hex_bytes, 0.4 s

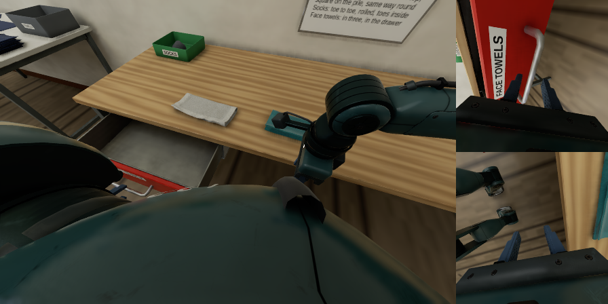R 172 338 176, 2 100 6, 40 -6 92, 48. L -393 550 199, 10 64 77, -21 76 -61, 40. Base. Head 20 55. Camera 1271, 0 82 58, 100 0 0

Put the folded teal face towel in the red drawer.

8008008008008008008FA8048097178047F9801A36800800800800800
